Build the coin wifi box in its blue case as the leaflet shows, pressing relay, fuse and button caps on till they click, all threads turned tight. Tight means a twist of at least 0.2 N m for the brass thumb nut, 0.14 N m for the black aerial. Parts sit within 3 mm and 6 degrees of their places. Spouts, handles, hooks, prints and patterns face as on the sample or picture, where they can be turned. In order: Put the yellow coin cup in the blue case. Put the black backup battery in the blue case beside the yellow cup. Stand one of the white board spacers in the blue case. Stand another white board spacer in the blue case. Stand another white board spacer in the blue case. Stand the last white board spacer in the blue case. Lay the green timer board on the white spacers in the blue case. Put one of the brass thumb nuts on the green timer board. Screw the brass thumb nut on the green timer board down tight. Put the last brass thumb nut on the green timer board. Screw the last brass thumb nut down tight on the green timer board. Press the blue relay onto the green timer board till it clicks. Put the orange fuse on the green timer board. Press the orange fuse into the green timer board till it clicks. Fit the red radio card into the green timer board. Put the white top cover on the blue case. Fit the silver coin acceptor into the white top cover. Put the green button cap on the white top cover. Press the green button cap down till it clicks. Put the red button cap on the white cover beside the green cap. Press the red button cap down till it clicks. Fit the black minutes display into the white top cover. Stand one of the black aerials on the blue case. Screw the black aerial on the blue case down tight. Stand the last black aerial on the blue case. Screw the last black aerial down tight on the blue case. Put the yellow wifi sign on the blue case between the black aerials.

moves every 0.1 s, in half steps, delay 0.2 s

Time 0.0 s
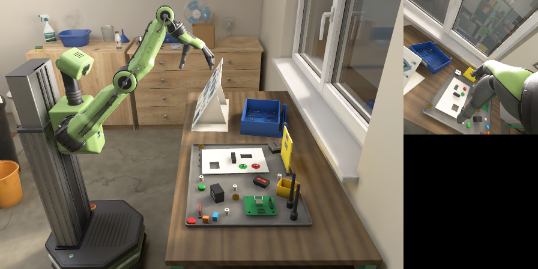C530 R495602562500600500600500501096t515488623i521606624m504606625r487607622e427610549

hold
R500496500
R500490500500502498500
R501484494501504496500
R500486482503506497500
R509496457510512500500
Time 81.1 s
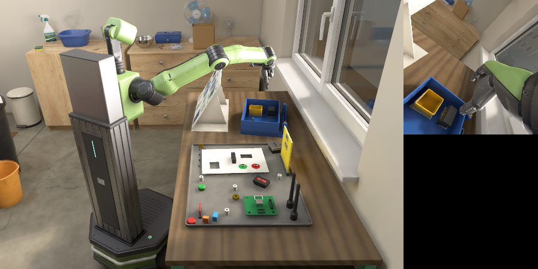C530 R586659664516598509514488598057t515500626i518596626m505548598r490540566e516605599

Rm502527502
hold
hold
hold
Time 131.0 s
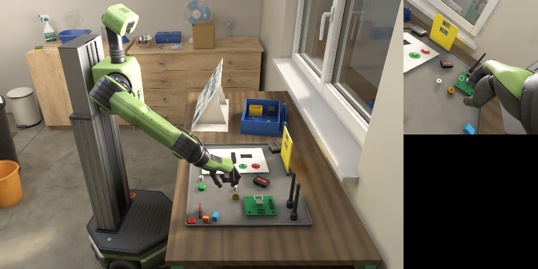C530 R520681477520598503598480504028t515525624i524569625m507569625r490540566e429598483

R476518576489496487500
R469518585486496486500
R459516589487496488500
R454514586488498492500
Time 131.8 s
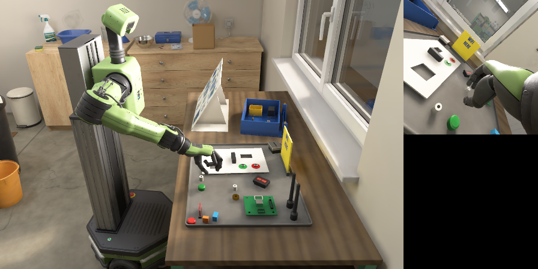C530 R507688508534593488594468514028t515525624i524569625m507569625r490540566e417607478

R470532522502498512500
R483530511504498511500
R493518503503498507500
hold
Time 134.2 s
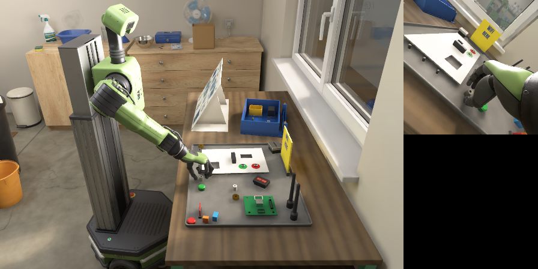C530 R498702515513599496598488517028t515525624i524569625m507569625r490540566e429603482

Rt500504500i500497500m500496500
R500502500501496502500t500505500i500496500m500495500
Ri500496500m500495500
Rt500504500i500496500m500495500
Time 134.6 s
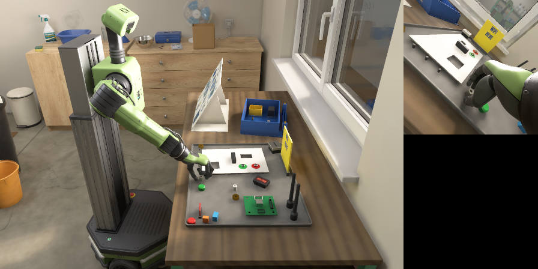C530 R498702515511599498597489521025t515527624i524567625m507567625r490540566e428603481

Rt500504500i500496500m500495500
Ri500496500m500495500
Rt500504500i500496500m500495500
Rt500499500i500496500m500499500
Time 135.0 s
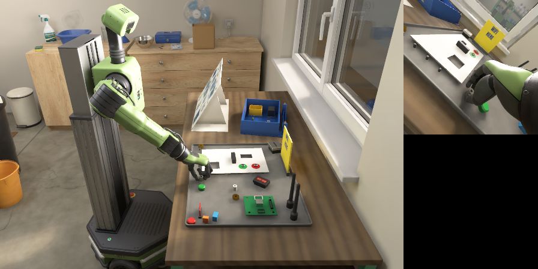C530 R498703515511599498597490522014t515532624i524562625m507560625r490540566e428603481

Rt500499500i500495500
Ri500495500
Ri500495500
R500496500499502496500i500495500
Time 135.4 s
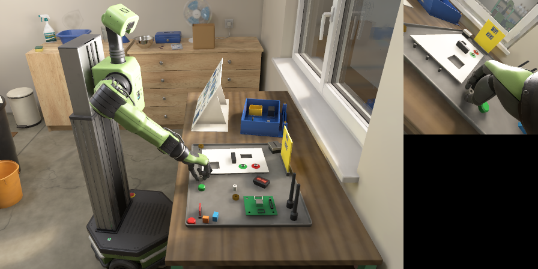C530 R498703515511599498597490522011t515531625i524557625m507559626r490540566e428603481

R499488503496504491500t500504499i499499499m500498499
R506478498492506486500t501509498i499498499m500496499r500500498
R518468486490504485500i499499499r500500497
R537466468491498488500m499497499
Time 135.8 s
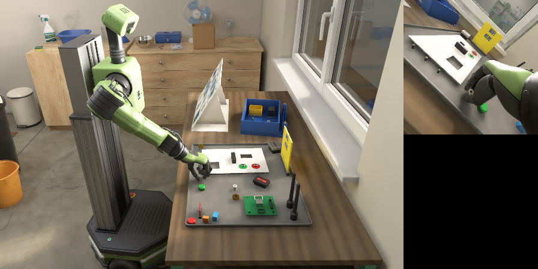C530 R498701515515599496597486520009t515532624i524554625m507558625r490540566e426604481

R550468451495490493500t500508498i499496499m499495498r500500497
R553470439497484499500t500509497i499496498m499494497r500500497
R548468436499482503500t500510497i499495498
R541464439501480504500t500511497m500493497r500500497
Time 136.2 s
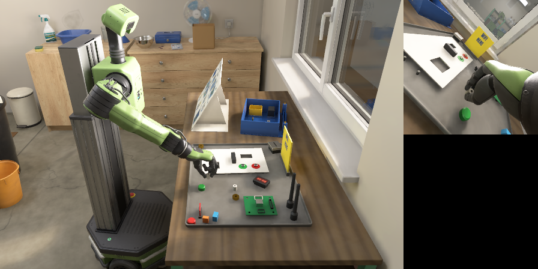C530 R506694507522597492595480524007t515534624i524554625m506558626r490540562e424603480

R531462441501480504500t500512496i499496498m500493496
R524458441502482506500r500501497
R518452446502482506500t500513496i499495499m500491497
R512446448503482507500i499495499m500491497r500501498
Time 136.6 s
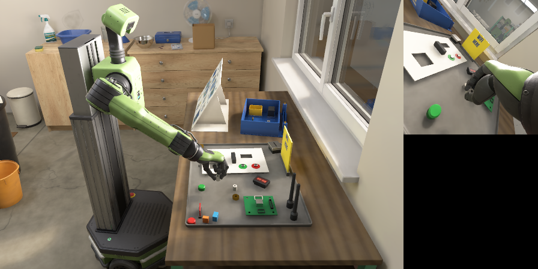C530 R514687494521598496591483537005t516535624i523552624m506558625r490541559e426599482

R505444451503482507500
R500444457501482508500
R497448465501484508500i499496498r500501499
R495456472502488506500t499511496i499497498m499492496
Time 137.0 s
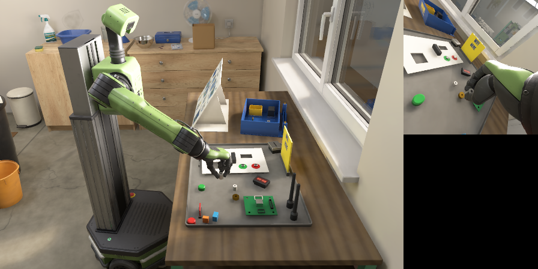C530 R516676484516599500586486549005t516535624i524552625m507558626r490542557e428595484

R495464481501492504500t499509497i499498499m499493496r500501499
R495476487501494504500
Rm500494497
hold
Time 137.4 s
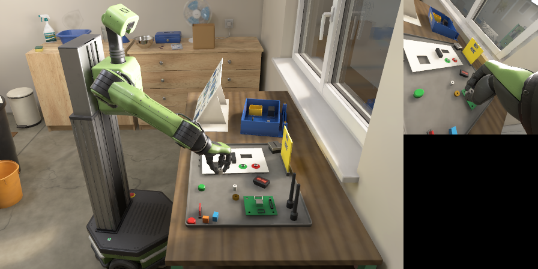C530 R515667478512599502582489556005t515534624i523552625m506558625r490543556e430593486

hold
hold
hold
hold
B500500504
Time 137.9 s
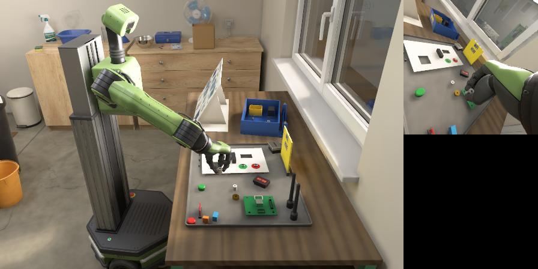C530 R515666478511599503582489556006t515534624i523552625m506558625r490543555e430593486

B500500513
B500500524
R501500504 B500500535
B500500543
B500500552
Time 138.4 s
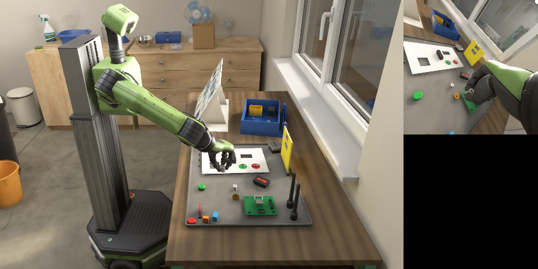C530 R519666482511599503580489559006t515534624i523552625m506558625r490543555e434593487

R501498502 B500500559
Rt498509497i500498499m500493497 B500500566
R501500504 B500500571
B500500576
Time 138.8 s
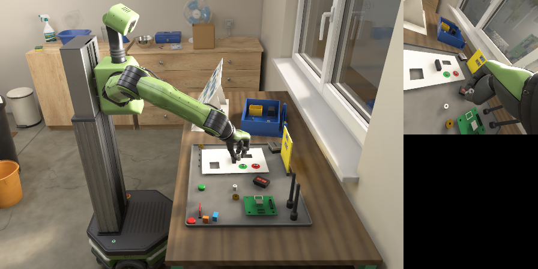C530 R535666501511599505571489570006t515534624i523552625m506558625r490543555e451593494

B500500580
B500500583
B500500584
B500500584
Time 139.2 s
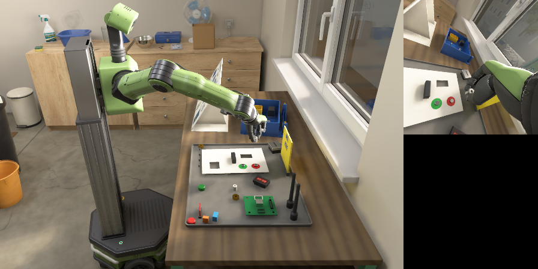C530 R554666534509599507554489584006t514534624i524552624m507558625r490543555e473592509

B500500584
B500500582
B500500578
B500500573
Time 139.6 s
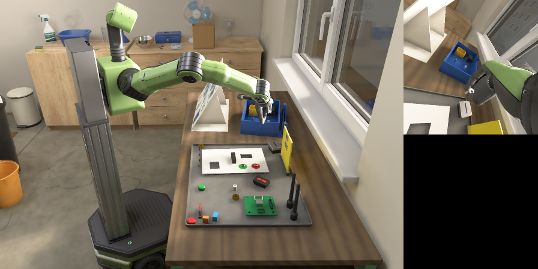C530 R566666575507599509532489594006t514534624i524552624m507558625r490543555e494592531

R500498500 B500500567
B500500560
Rt500509497i499500500 B500500553
B500500545
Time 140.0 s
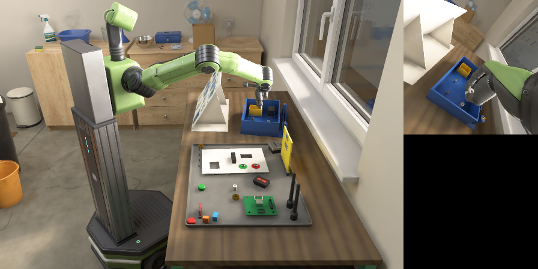C530 R569666613505599510511489599006t514534624i524552624m507558625r490543555e508592554

R501500498 B500500536
B500500526
R500500497 B500500517
R500500497
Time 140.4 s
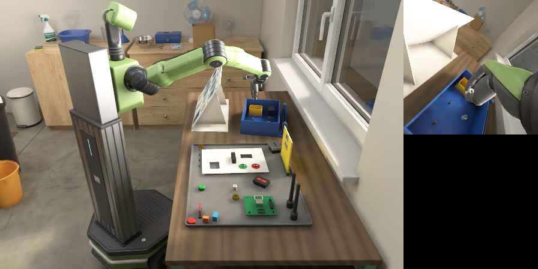C530 R566666636504599511497490599006t515534624i523553625m507558625r490543555e514592570

hold
hold
hold
hold
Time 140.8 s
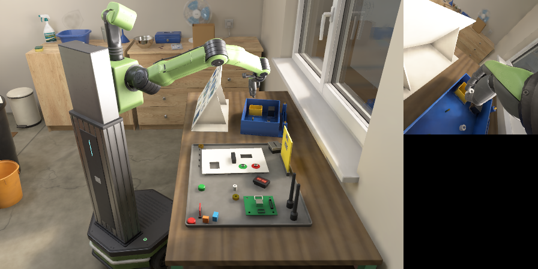C530 R565666641503599511494489599006t515534624i523553625m507558625r490543555e515593573

hold
R503510490500498500500
R505518481500496500500
R504514485
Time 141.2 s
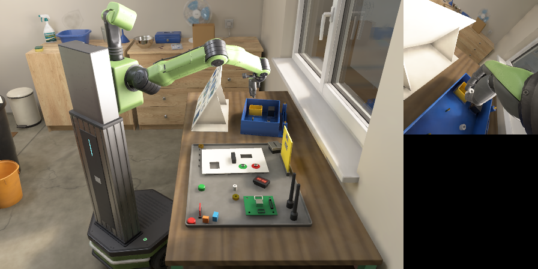C530 R565666641504599511494489599006t515534624i523553625m507558625r490543555e515593573

hold
hold
hold
R500500500
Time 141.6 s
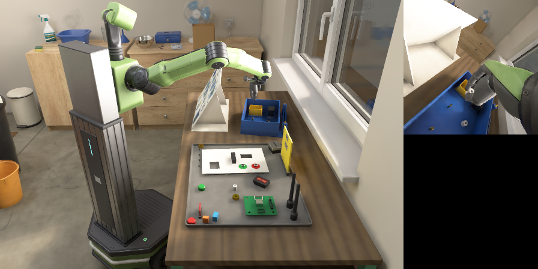C530 R566669638503599511493489599006t515534624i523553625m507558625r490543555e515595572

hold
hold
Rt499509498i500498500m499492497
hold
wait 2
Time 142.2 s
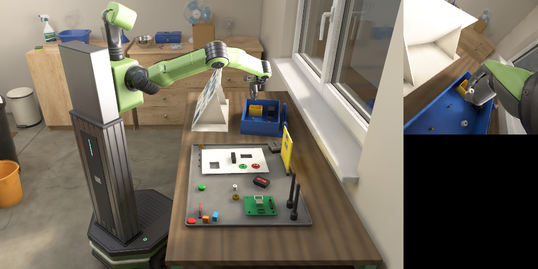C530 R566669638503599511493489599006t515534624i523553625m507558625r490543555e515595572

R499502502
R499510502e500508503
R500524500e500524503
R500540500e502538501
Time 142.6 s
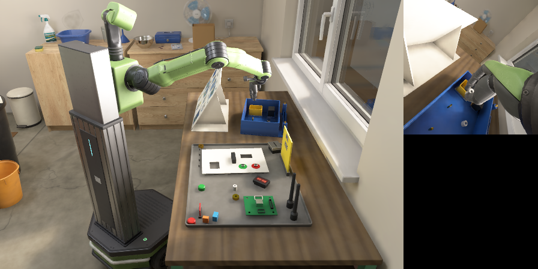C530 R566669638503599511493489599006t515534624i523552625m506558626r490543555e515595572

R500552500e502546501
R500556500e502548501
R500550500e502548501
R502546501e500546503
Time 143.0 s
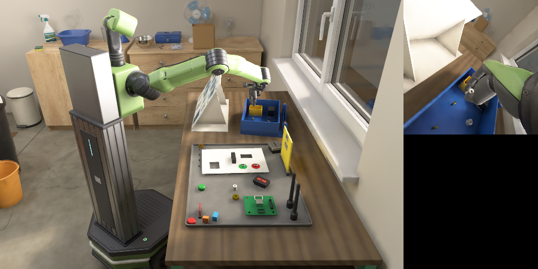C530 R566678638503599511493490599006t515534624i523552625m506558626r490543555e515602572

R502544501e499544502
R500542500e499544502
R499532502e499540502
R500516500e498524503
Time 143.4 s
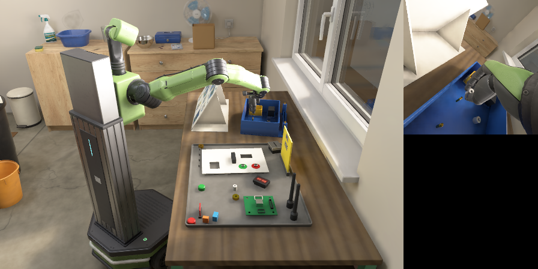C530 R566688638504599511493490599006t515534624i523552625m506558626r490543555e515612572

hold
hold
hold
R499502502
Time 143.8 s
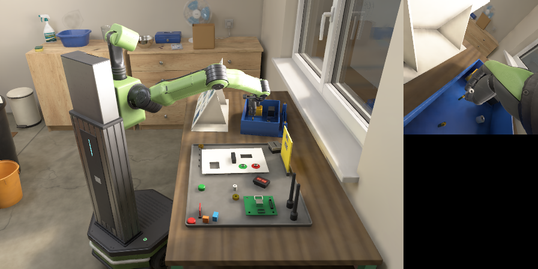C530 R566691638503599511493489599006t515534624i523552625m506558626r490543555e515617572

hold
hold
hold
hold
R498506499499504504500
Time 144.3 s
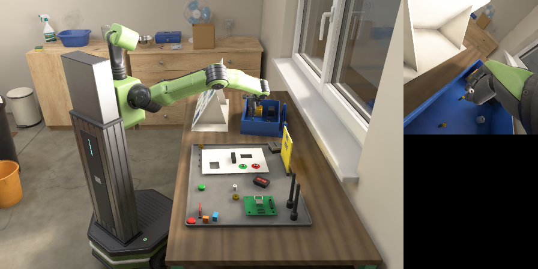C530 R566691638503599511493489599006t515534624i523552625m506558626r490543555e515617572

R497510498500506507500
R497512498499506504500
R498512499499504502500
R500510500500504500500
R500508500
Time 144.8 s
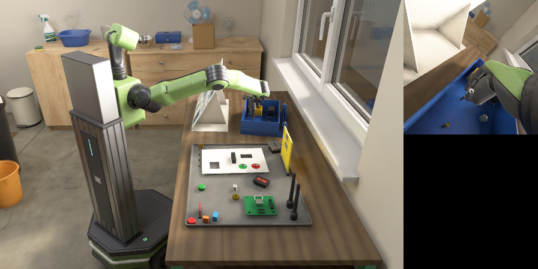C530 R565693638501599510496490599006t515534624i523552625m506558626r490543555e515618572

R500504500500502500500
hold
hold
hold
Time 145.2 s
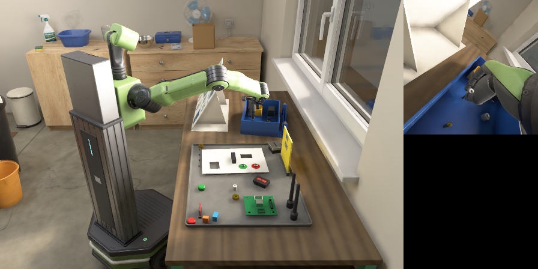C530 R566695638501599510498490599006t515534624i523552625m506558626r490543555e516618571

Rt498509497i500499499m500491495
hold
hold
hold
hold
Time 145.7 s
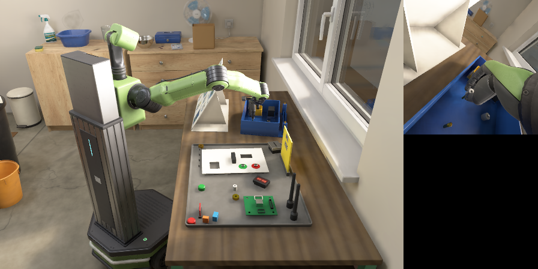C530 R566695638501599510498490599006t514534624i524552625m507557625r490543555e516618571

R500508500500502500500
R500514500500506500500
R500518500502506501500t499510497i500501500m499493497
R500516500500506500500
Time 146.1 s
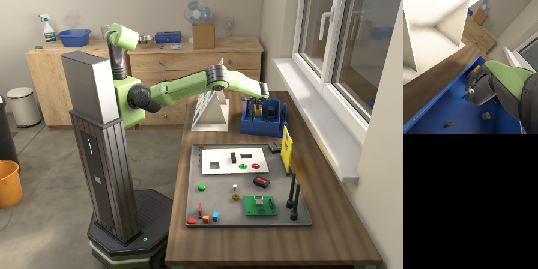C530 R566696638501599510500490599006t514533624i524552625m507557625r490543555e516619571

R500516500500506500500
R499516502501508498500
R497520500500508500500
R500516500500506500500
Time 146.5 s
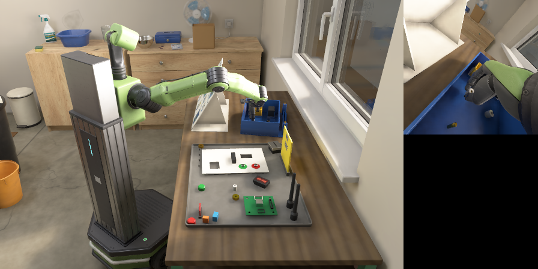C530 R566699638501599511504489599006t514534624i524553625m506558625r490543555e516620571

R500512500500504500500
hold
R500502500500502500500
hold
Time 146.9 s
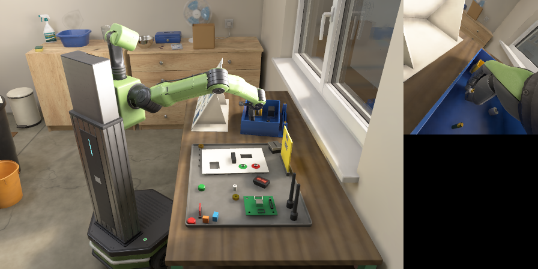C530 R565702638502599511508489599006t514534624i524553625m506558625r490543555e516621570

hold
Rt499507498i500499500m500494497
Rt500502499m500498499
Rt500499500i500501500m500501500
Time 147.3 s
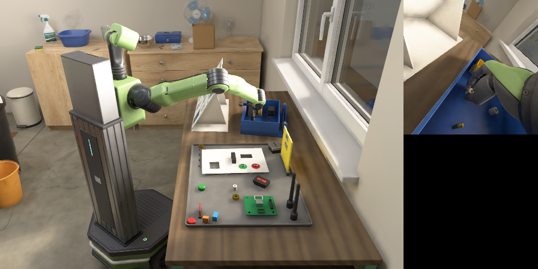C530 R566702638502599511509489599006t515534624i524553625m506558625r490543555e516621570

Rt500498500i500503500m500502500
Rt500497500i500504500m500503500
Rt500496500i500505500m500504500
Rt500492500i500512500m500508500r500498505
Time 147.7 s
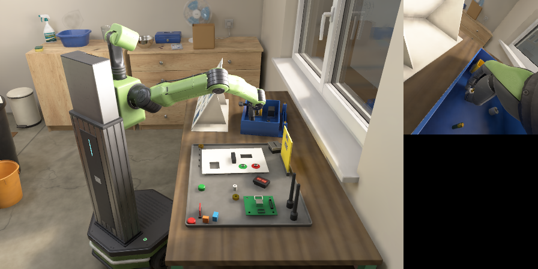C530 R566702638502599511509489599010t515532624i524555625m506560625r490543555e516621570

Rt500495500r500499505
Ri500508501r500499505
Rr500499506
hold
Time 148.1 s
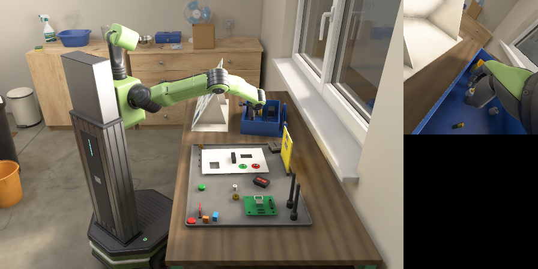C530 R566702638502599511509489599026t515526624i524566625m506568625r490541560e516621570

Rr500499504
hold
hold
R500480500502496501500
R502460501504494505500
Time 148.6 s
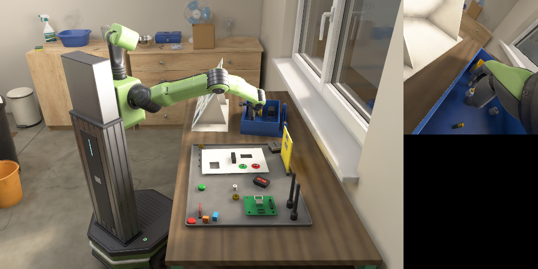C530 R566702638502599511509489599027t515525624i524568626m506568625r490540566e516621570

R503438502504492505500
R506426502502492504500
R507424498499490504500
R503432492498488503500
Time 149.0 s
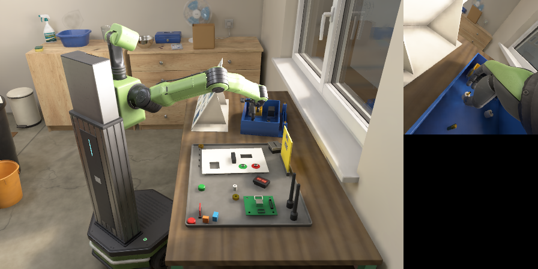C530 R566695638499599513506488599027t515525624i524568626m506568625r490540566e516619570

R501452488499486502500
R501472486497488500500
R500488490497492500500
hold
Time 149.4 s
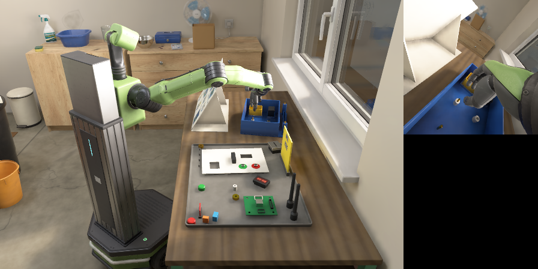C530 R567681637496599512498488599027t515525624i524568626m506568625r490540566e514615572

hold
hold
B500500494
B500500484
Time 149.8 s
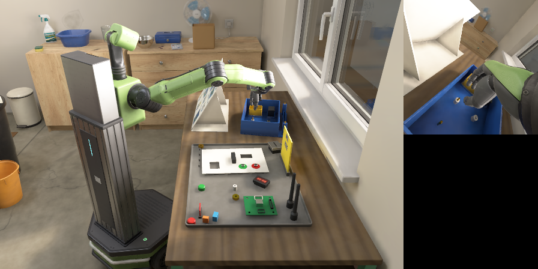C530 R567680636495599510494489599027t515525624i524568626m506568625r490540566e514614573

B500500471
R500500497 B500500459
R501500496 B500500449
B500500440
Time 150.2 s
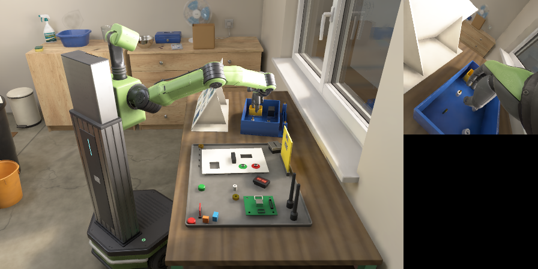C530 R568680626496599511500489599027t515525624i524568626m506568625r490540566e513614568

B500500433
B500500427
B500500422
R501500498 B500500419
